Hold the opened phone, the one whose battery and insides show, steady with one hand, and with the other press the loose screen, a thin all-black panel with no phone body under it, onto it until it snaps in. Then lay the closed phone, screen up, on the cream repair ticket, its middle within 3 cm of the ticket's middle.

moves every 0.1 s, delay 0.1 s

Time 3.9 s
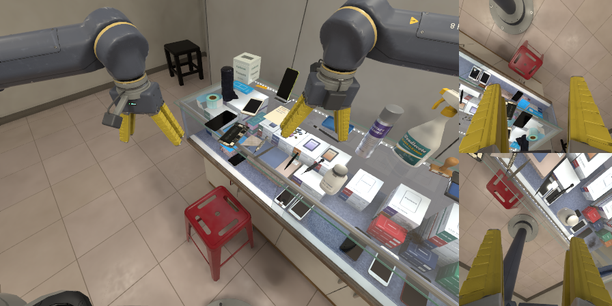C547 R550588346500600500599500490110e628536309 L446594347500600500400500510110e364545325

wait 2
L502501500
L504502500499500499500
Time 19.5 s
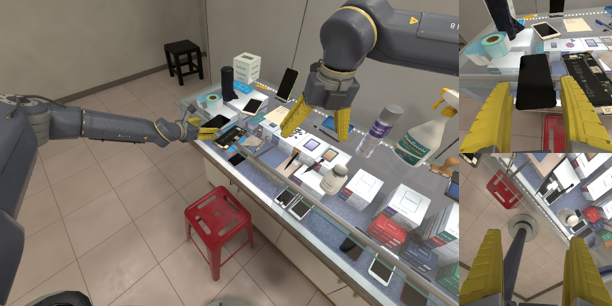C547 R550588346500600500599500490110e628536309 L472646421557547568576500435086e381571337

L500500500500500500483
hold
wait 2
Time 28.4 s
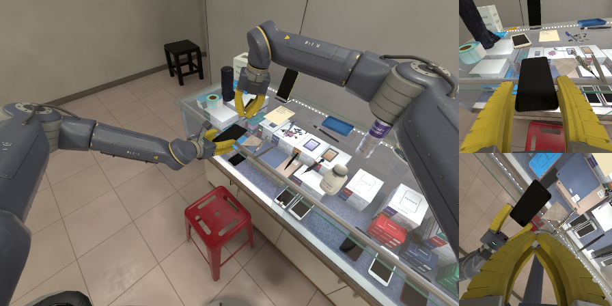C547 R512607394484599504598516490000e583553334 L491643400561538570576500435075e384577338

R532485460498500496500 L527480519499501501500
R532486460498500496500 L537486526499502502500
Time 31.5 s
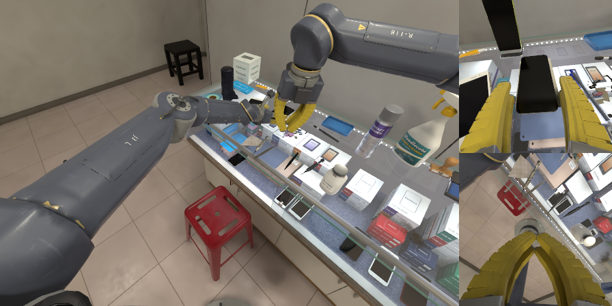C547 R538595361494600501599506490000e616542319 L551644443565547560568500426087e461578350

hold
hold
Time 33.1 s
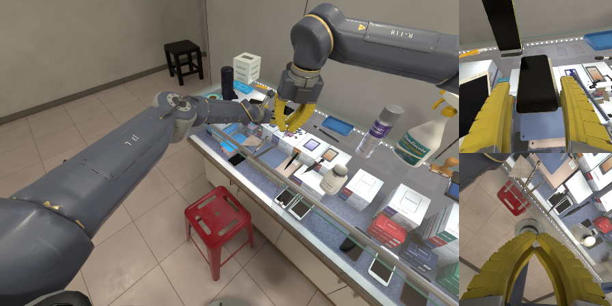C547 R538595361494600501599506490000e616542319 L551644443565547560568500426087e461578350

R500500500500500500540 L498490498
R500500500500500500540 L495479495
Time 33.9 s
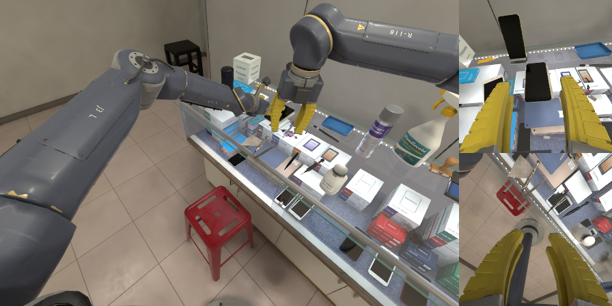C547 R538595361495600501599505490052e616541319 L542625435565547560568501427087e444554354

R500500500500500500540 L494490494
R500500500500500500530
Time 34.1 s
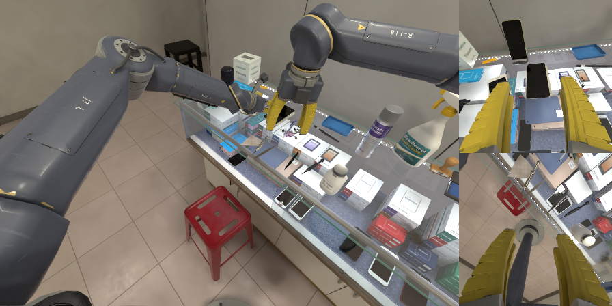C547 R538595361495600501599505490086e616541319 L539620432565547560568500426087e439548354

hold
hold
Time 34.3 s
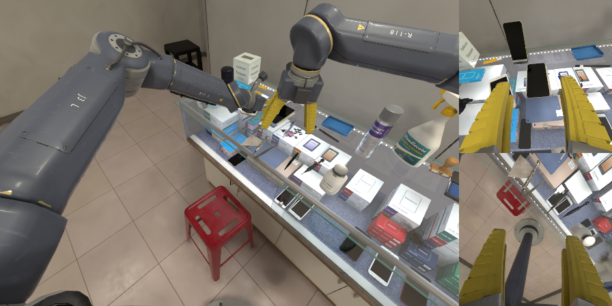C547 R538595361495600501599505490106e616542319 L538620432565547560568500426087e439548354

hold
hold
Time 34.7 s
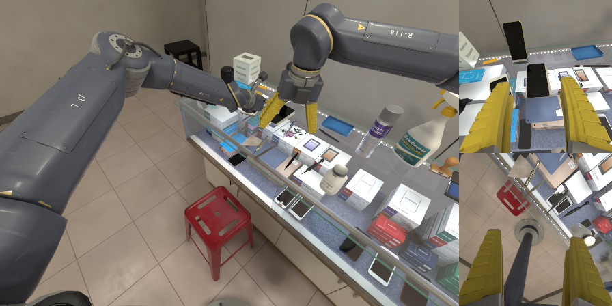C547 R538595361495600501599505490110e616542319 L538620432565547560568500426087e439548354

hold
hold
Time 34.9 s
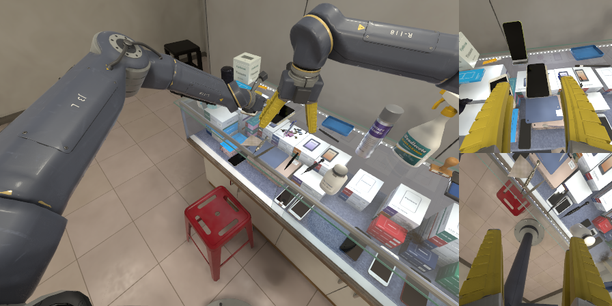C547 R538595361495600501599505490110e616542319 L538620432565547560568500426087e439548354

hold
hold
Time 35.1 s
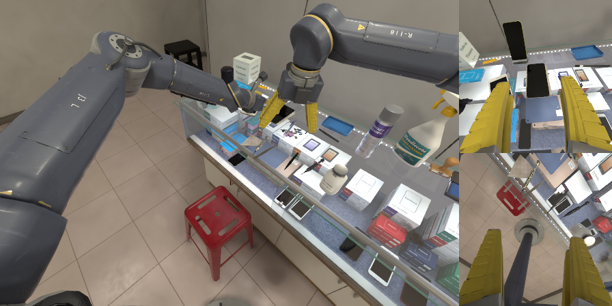C547 R538595361495600501599505490110e616542319 L538620432565547560568500426087e439548354

hold
hold
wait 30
done
